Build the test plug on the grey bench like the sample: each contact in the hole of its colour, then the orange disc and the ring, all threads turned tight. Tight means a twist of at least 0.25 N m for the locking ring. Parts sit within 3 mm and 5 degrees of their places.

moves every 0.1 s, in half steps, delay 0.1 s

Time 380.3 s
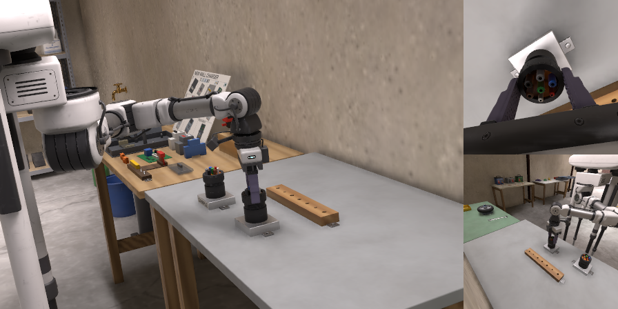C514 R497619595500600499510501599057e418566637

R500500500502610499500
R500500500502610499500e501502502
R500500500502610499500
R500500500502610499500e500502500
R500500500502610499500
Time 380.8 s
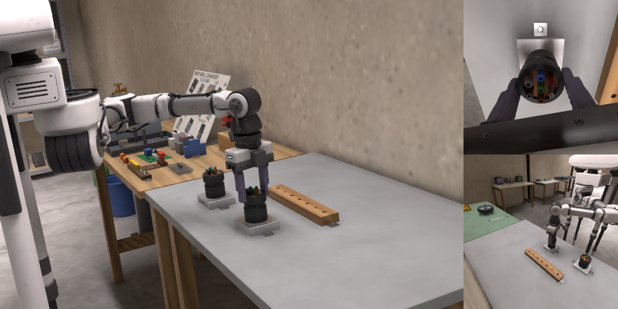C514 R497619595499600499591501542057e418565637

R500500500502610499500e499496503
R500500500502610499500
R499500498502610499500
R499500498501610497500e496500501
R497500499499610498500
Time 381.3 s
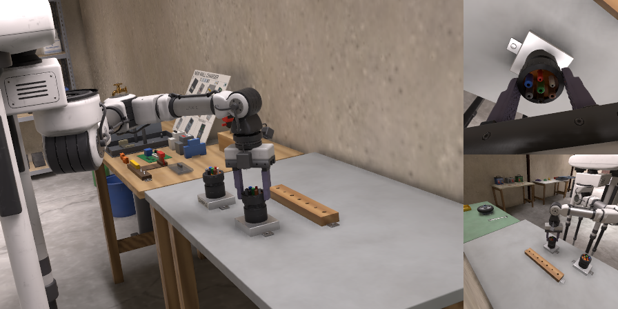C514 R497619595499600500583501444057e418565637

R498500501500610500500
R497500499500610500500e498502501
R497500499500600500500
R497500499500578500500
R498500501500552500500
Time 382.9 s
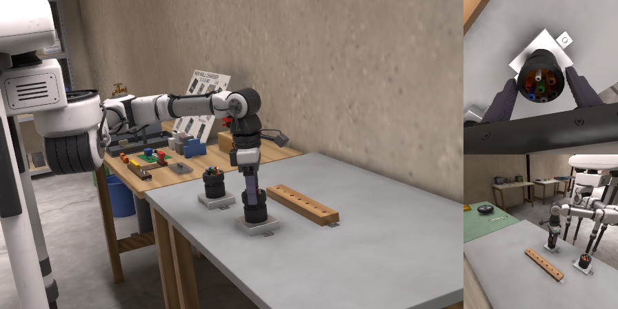C514 R497619595500600500504500400067e418566637

R500500500499396498500
R500500500499390498500e498494501
R500500500500390500500
R500500500500390500500
R500500500500390500500e503494501
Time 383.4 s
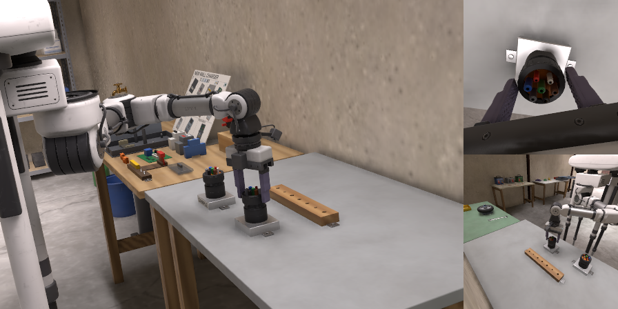C514 R497619595500600500586500448067e418566637

R500500500500390500500
R500500500500390500500
R500500500497392499500e500498500
R500500500499392498500
R500500500500390500500e501496502
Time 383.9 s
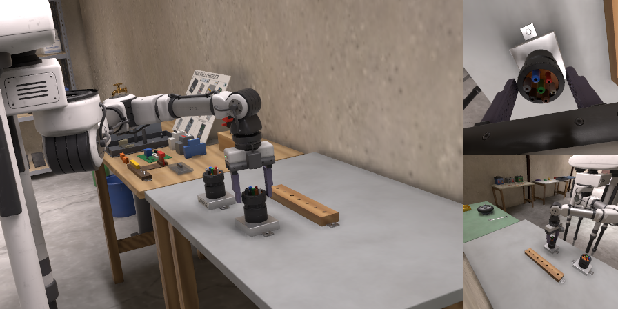C514 R497619595500600500588500547067e417565637

R499500498498390501500
R500500500498390501500e501496502
R500500500500390500500
R500500500500390500500e501494502
R502500499499390498500
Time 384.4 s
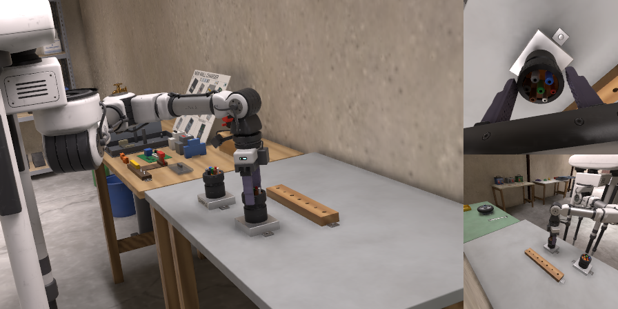C514 R497620595500600500505500600067e418564637

R500500500500390500500
R500500500500390500500
R500500500500390500500
R500500500499400498500
R500500500499422498500
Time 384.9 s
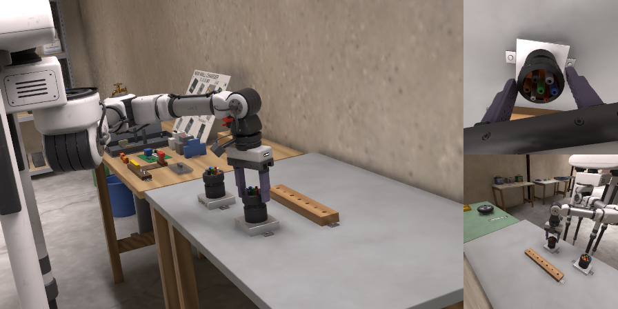C514 R497620595500600500417500556067e418566637

R500500500500450500500
R500500500500476500500
hold
hold
R500500500498502501479
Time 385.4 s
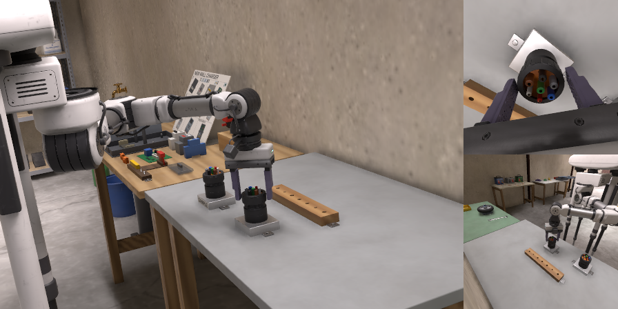C514 R497620595500600500404500527067e418567637

hold
R500500500500500500500
hold
hold
hold
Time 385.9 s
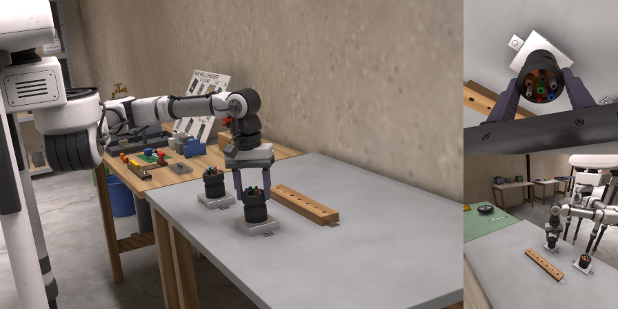C514 R497620595500600499404500527057e417567637

R500500500500512500500
R500500500500540500500
R500500500502570499500
R500500500502592499500
R500500500502604499500
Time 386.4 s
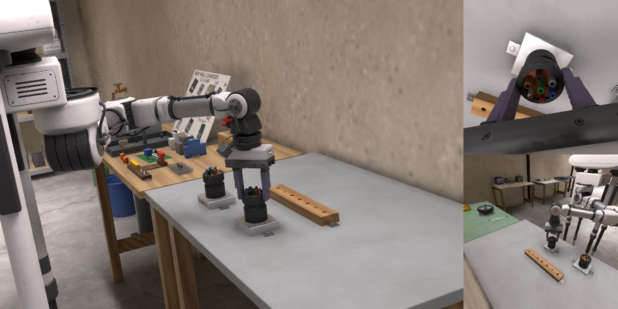C514 R497620595500600499415500553057e417567637

R500500500503608501500
R500500500503610501500
R500500500502610499500e501464502
R500500500502610499500
R500500500502610499500e501488502
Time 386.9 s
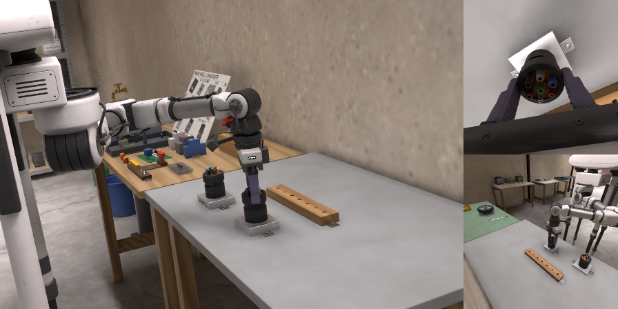C514 R497620595500600499510501599057e417565637

R500500500502610499500
R500500500502610499500e501498502
R500500500502610499500
R500500500502610499500
R500500500502610499500e499498503
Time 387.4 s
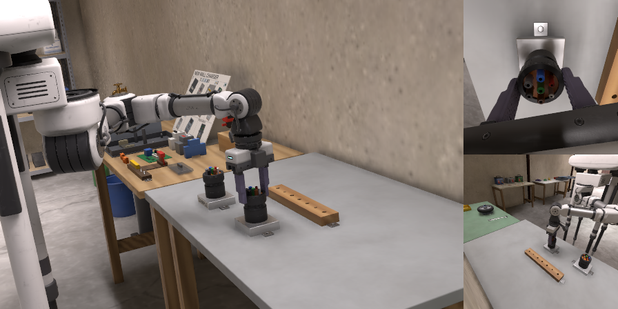C514 R497620595499600499591501542057e418566637

R500500500501610497500
R500500500501610497500
R500500500501610497500e496500501
R500500500501608497500
R500500500501608497500
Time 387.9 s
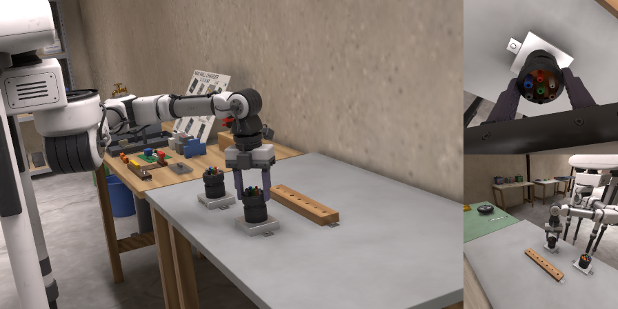C514 R497620595499600500588501453057e418565637

R500500500499610498500e496500501
R500500500499610498500
R500500500500600500500
R500500500500578500500
R500500500500552500500e496496501
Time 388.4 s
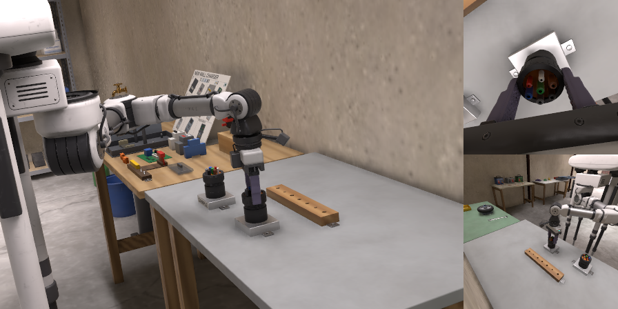C514 R497620595500600500501500400057e418567637

R500500500500526500500
hold
hold
R500500500500498500510
hold
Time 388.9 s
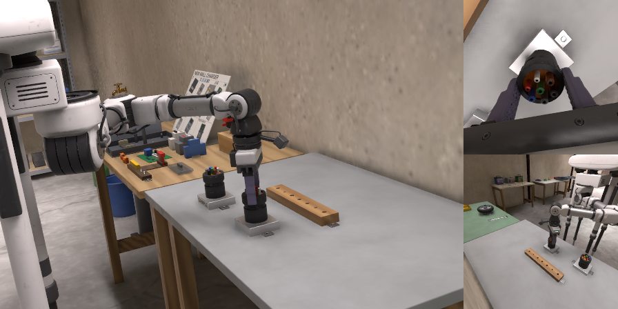C514 R497620595500600500484500401057e418566637

R500500500500500500500
hold
hold
hold
R500500500500498500500
R500500500500476500500
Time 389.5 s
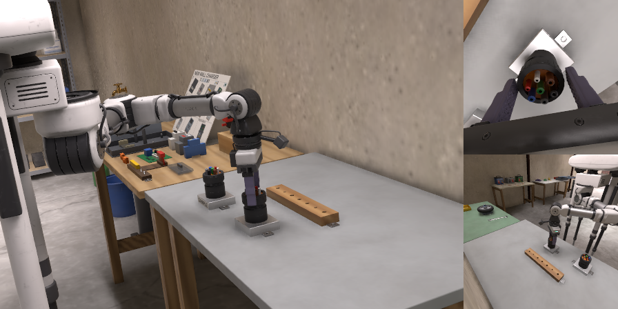C514 R497620595500600500485500401067e418566637

R500500500500446500500
R500500500500420500500
R500500500499404498500e498496501
R500500500499396498500
R500500500500394500500
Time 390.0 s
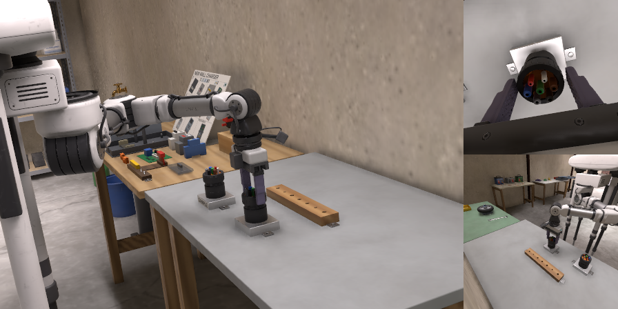C514 R497620595500600500556500417067e418566637

R500500500498394501500e504496499
R500500500500394500500
R500500500500394500500
R500500500499394498500e500496500
R500500500500394500500
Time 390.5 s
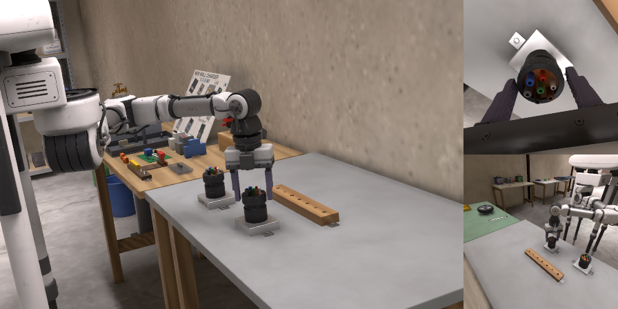C514 R497620595500600500600500502067e418565637

R500500500500394500500
R500500500499394498500e500496500
R500500500500394500500
R500500500498394501500
R500500500497394499500e498498501
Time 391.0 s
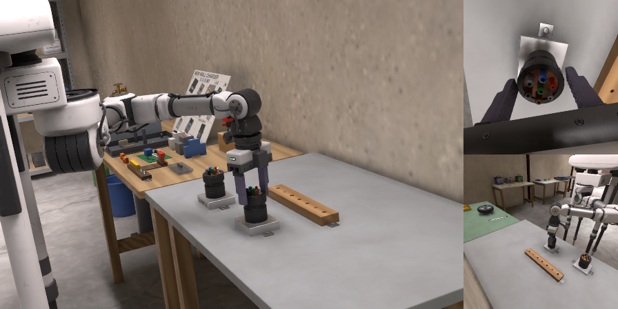C514 R497620595500600500553500585067e418565637

R500500500500394500500
R500500500500396500500e501496502
R500500500500396500500
R500500500500394500500e496494501
R500500500499394498500
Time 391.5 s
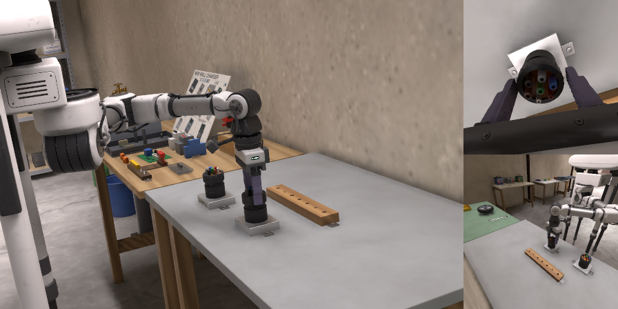C514 R497620595500600500457500590067e418564637

R500500500499394498500e498498501
R500500500498394501500
R500500500498396501500
R500500500500412500500
R500500500500436500500
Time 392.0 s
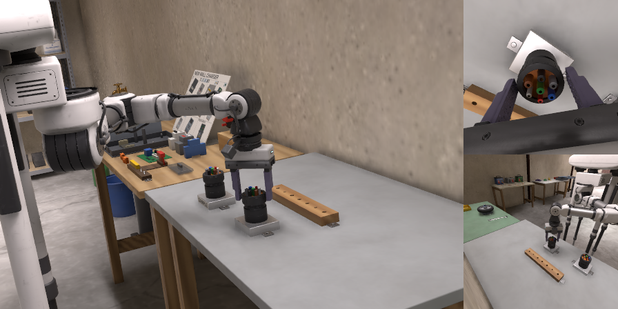C514 R497620595500600500403500525067e418565637

R500500500500466500500
R500500500500488500500
hold
R500500500500500500487
hold
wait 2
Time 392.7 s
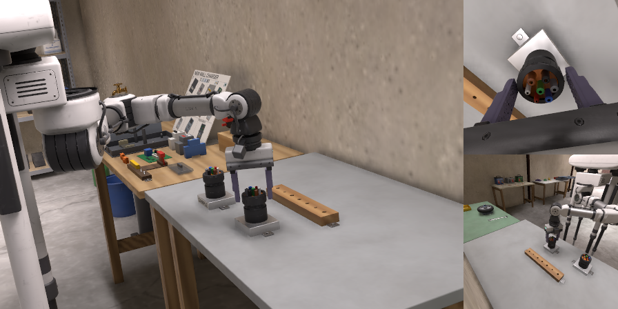C514 R497620595500600500400500503066e418565637

hold
R500498500500500500494
R500498500500502500500
R500500500500524500500
R500500500500554500500
R500500500500580500500
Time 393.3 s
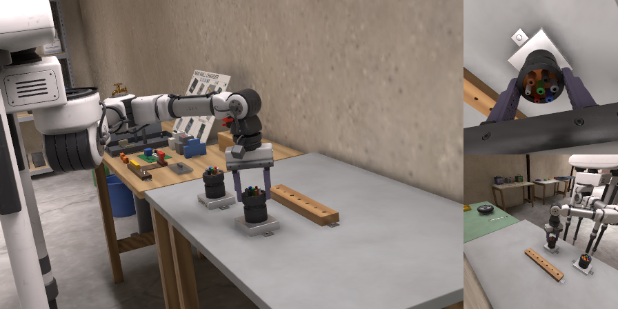C514 R497620595500600500401500516057e418566637

R500500500500596500500
R500500500500604500500
R500500500500606500500e501478502
R500500500502604499500
R500500500502604499500
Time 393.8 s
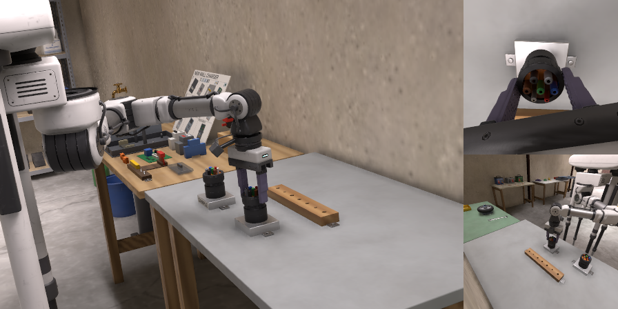C514 R497620595500600499453500588057e418564637

R500500500500606500500e503500501
R500500500502606499500
R500500500502606499500
R500500500502606499500e503498501
R500500500502606499500
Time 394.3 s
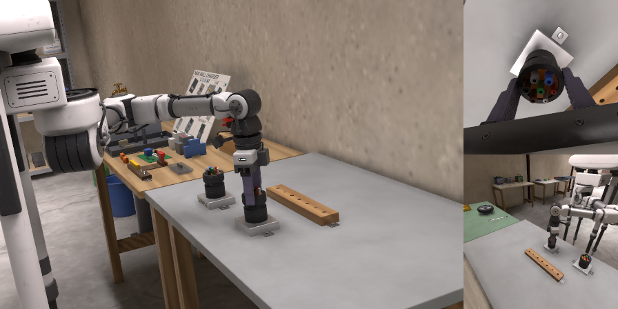C514 R497620595500600499548501588057e418565637

R500500500502606499500
R500500500502606499500e501498502
R500500500502606499500
R500500500502606499500
R500500500502606499500e499498503
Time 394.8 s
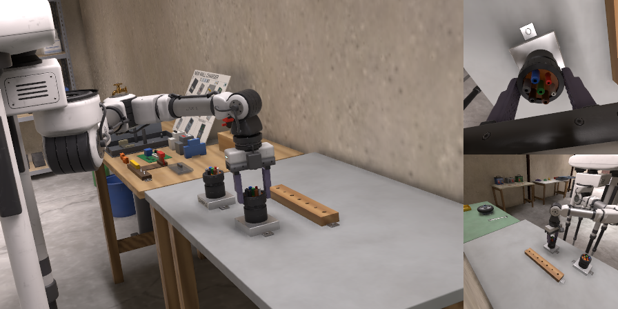C514 R497620595499600499600501508057e418566637

R500500500502606499500
R500500500501604497500
R500500500501594497500e499500503
R500500500499580498500
R500500500500566500500
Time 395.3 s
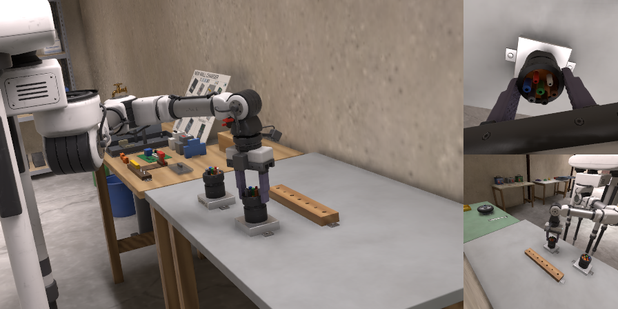C514 R497620595500600500566500425057e418566637

R500500500500554500500
R500500500500544500500
R500500500500538500500
R500500500500534500500e498496501
R500500500500528500500
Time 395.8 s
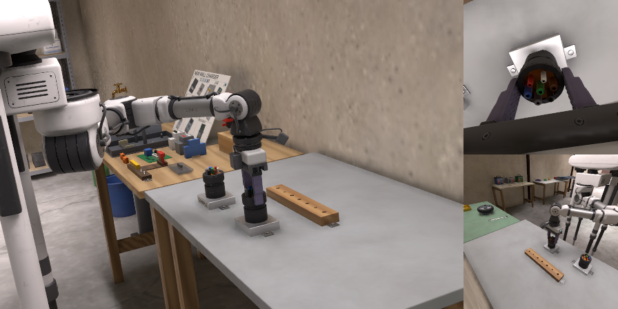C514 R497620595500600500526500403057e418566637

R500500500500524500500
R500500500500520500500
R500500500500512500500
hold
hold
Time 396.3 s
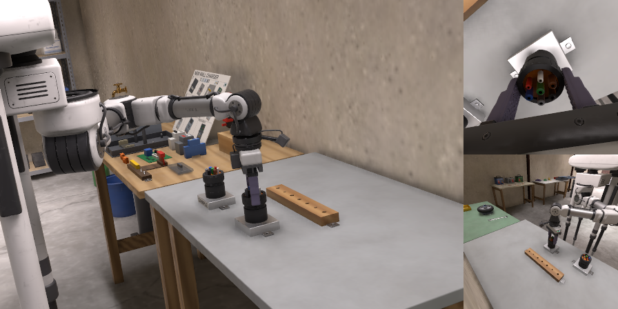C514 R497620595500600500509500400057e418566637

R500500500500500500510
hold
hold
hold
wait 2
R500500500500496500500
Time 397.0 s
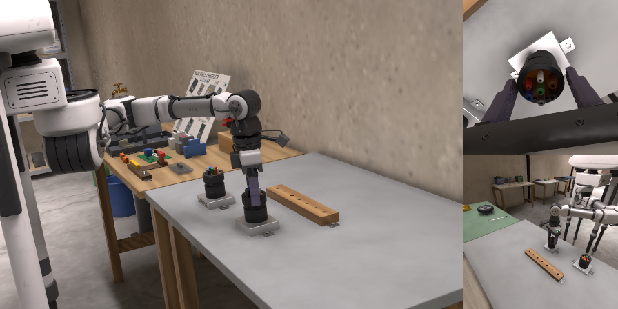C514 R497620595500600500508500400067e418566637

R500500500500488500500
R500500500500480500500
R500500500500476500500
R500500500500476500500
R500500500500478500500e500496500
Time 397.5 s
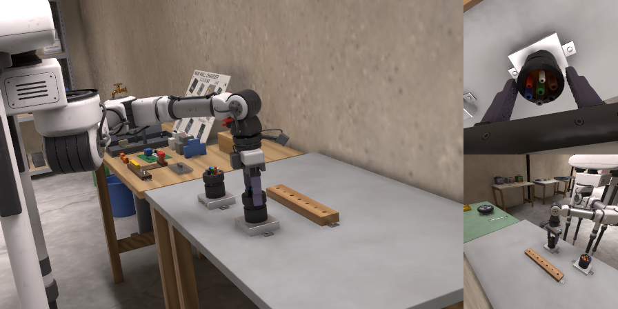C514 R497620595500600500526500403067e418567637

R500500500500478500500
R500500500500478500500
R500500500500478500500
R500500500500476500500
R500500500500476500500
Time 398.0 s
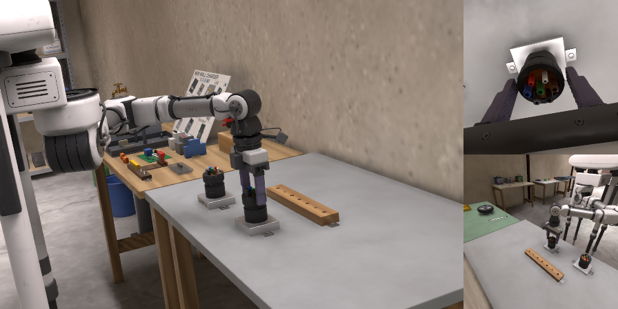C514 R497620595500600500546500411067e418566637

R500500500500478500500e500496500
R500500500500482500500
R500500500500490500500
hold
hold
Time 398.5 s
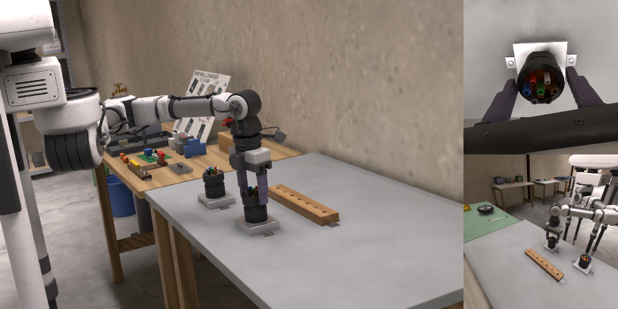C514 R497620595500600500557500418067e418566637

R500500500500500500479
hold
hold
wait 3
R500500500500504500500
R500500500500512500500
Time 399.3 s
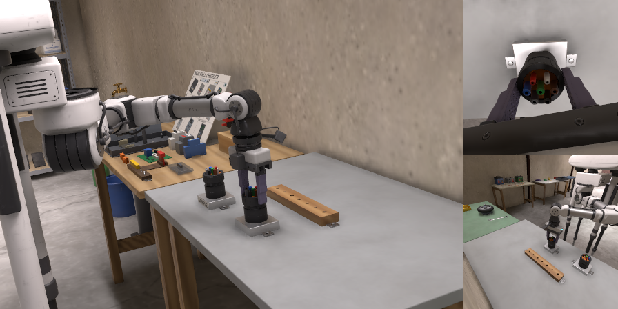C514 R497620595500600500556500417057e418566637

R500500500500520500500
R500500500500524500500
R500500500500524500500
R500500500500522500500
R500500500500522500500
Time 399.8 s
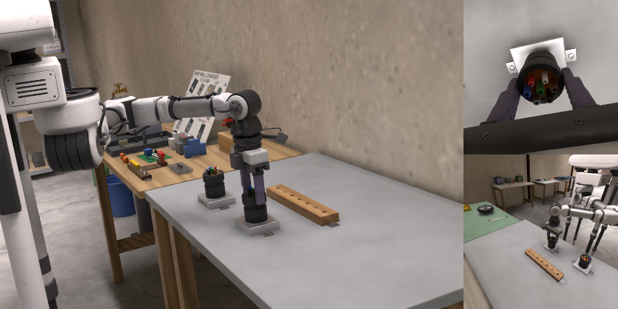C514 R497620595500600500539500408057e418567637

R500500500500524500500
R500500500500524500500e500496500
R500500500500522500500
R500500500500518500500
R500500500500510500500
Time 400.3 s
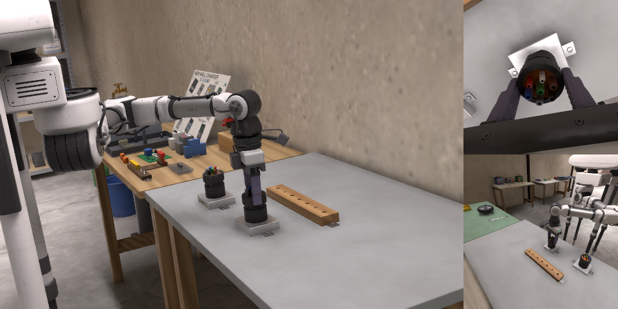C514 R497620595500600500519500402057e418566637

R500500500500504500500
hold
hold
R500500500500500500510
hold
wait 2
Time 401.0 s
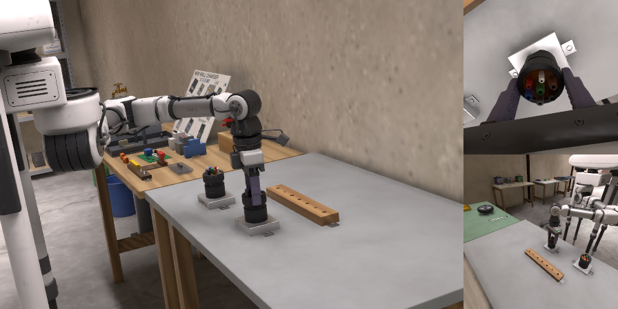C514 R497620595500600500517500401067e418566637

hold
hold
R500500500500496500500
R500500500500488500500
R500500500500482500500
R500500500500478500500
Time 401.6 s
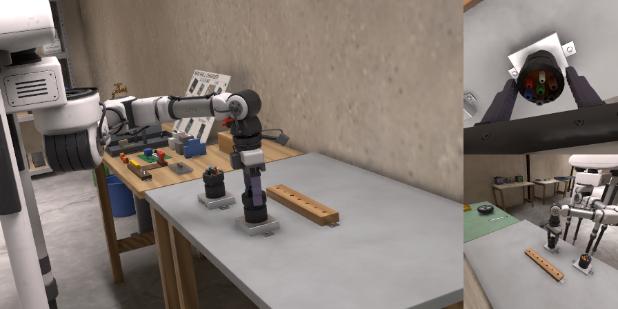C514 R497620595500600500525500403067e418567637

R500500500500478500500e500496500
R500500500500478500500
R500500500500478500500
R500500500500478500500
R500500500500478500500
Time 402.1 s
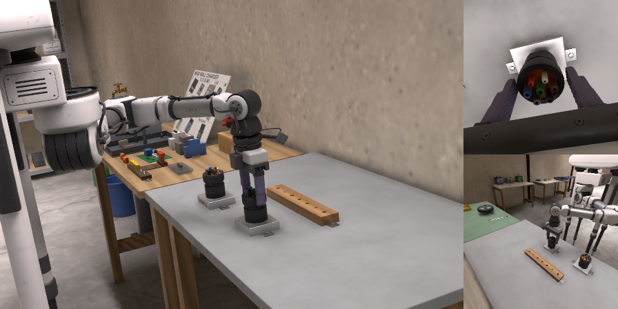C514 R497620595500600500545500411067e418566637

R500500500500478500500
R500500500500480500500
R500500500500480500500
R500500500500478500500
R500500500500478500500e499488503
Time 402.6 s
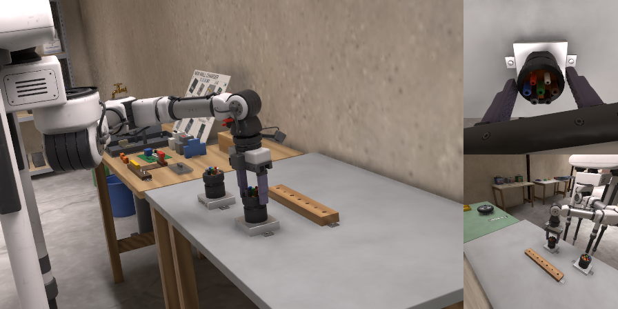C514 R497620595500600500560500420067e418567637

R500500500500478500500
R500500500500478500500
R500498500500478500500
R500500500500478500500
R500500500500480500500
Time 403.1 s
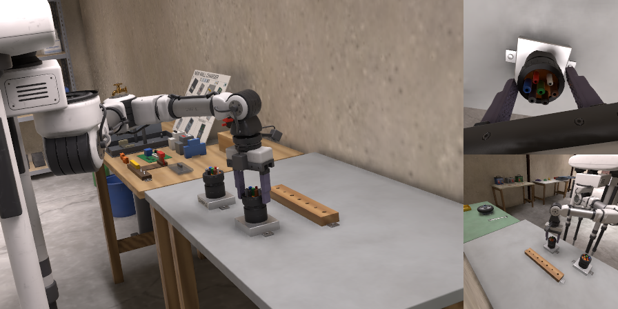C514 R497620595500600500577500436067e418566637

R500500500500480500500
R500500500500478500500
R500500500500478500500
R500500500500478500500
R500500500500478500500
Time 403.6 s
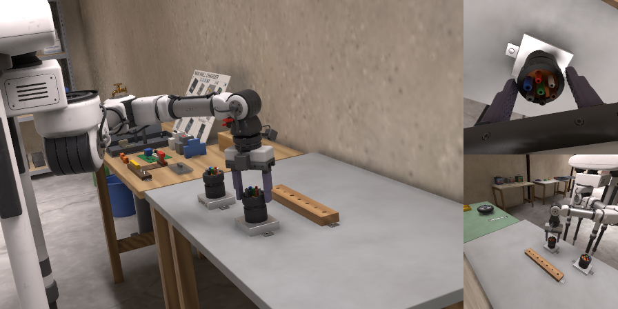C514 R497620595500600500588500453067e418566637

R500500500500482500500
hold
R500500500500498500500
R500502500500500500479
hold
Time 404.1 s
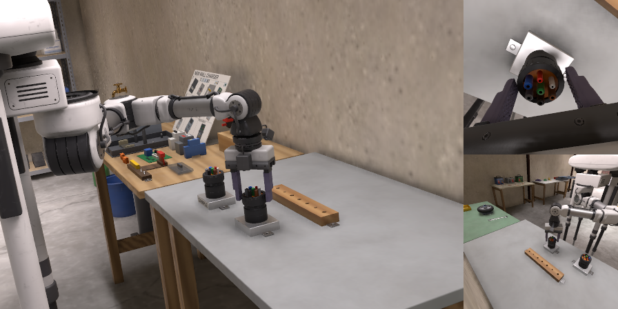C514 R497620595500600500592500461067e418566637

R500500500
hold
hold
hold
hold
R500500500500518500500
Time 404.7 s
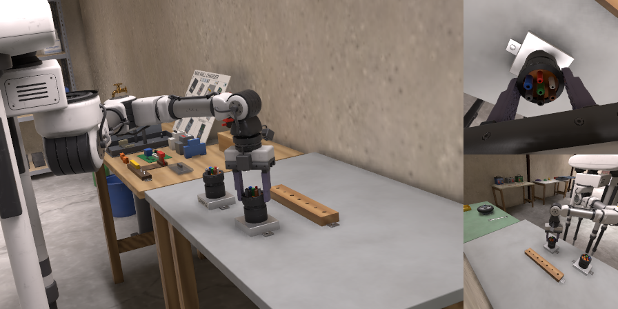C514 R497620595500600500592500461057e418566637

R500500500500542500500e498492501
R500500500500560500500
R500500500500572500500
R500500500500570500500
R500500500500560500500
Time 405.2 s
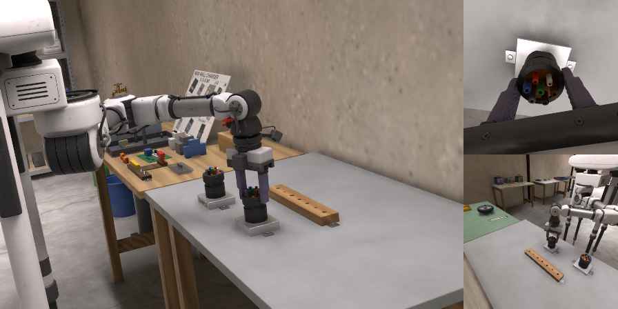C514 R497620595500600500568500427057e418566637

R500500500500550500500e498494501
R500500500500542500500
R500500500500534500500
R500500500500530500500
R500500500500526500500
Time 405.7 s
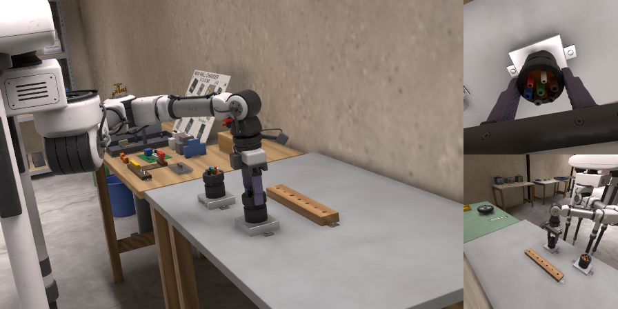C514 R497621595500600500527500404057e418566637

R500500500500522500500
R500500500500518500500
R500500500500514500500
R500500500500508500500
hold
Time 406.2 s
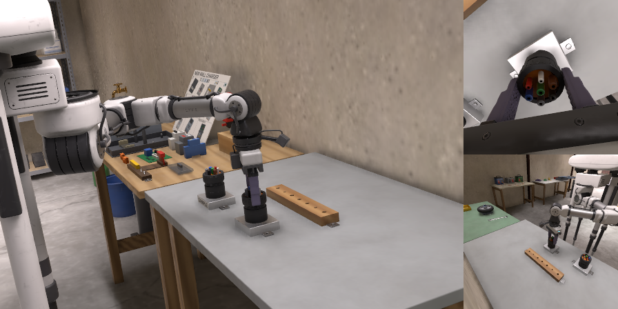C514 R497621595500600500509500400057e418567637

hold
R500500500500500500510
hold
hold
hold
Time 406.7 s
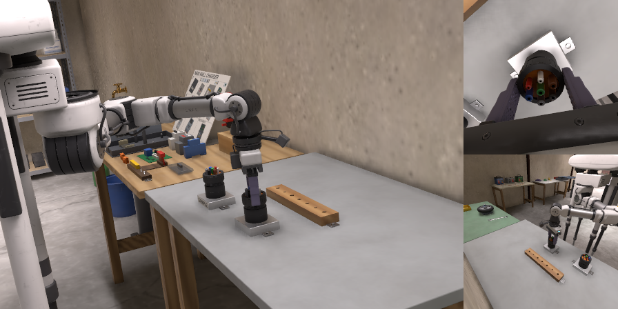C514 R497621595500600500509500400066e418567637

R500500500500492500500
R500500500500470500500
R500500500500446500500e500494500
R500500500500424500500
R500500500500412500500
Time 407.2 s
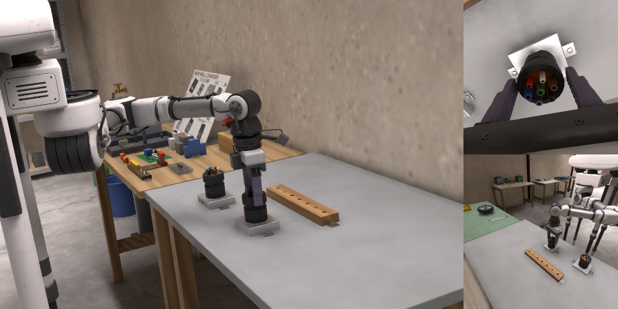C514 R497621595500600500530500405067e418566637

R500500500500410500500e501496502
R500500500500416500500
R500500500500434500500
R500498500500454500500
R500500500500478500500
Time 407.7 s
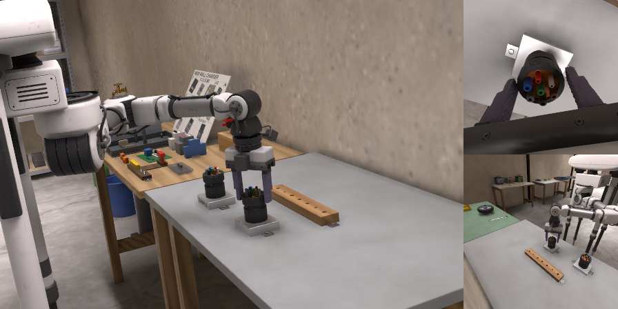C514 R497620595500600500589500455067e418566637

hold
R500500500500500500500
R500500500500500500479
hold
hold
hold
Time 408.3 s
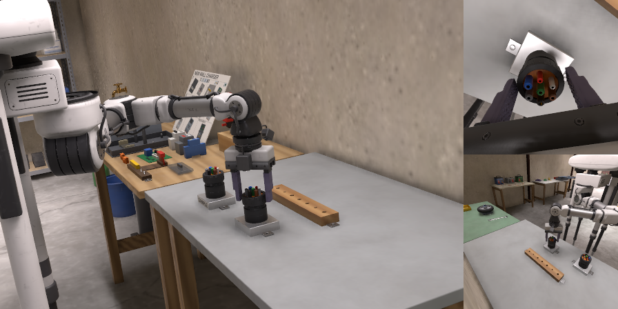C514 R497620595500600500592500461063e418566637

hold
hold
R500500500500508500500
R500500500500528500500
R500500500500548500500e498494501
R500500500500566500500
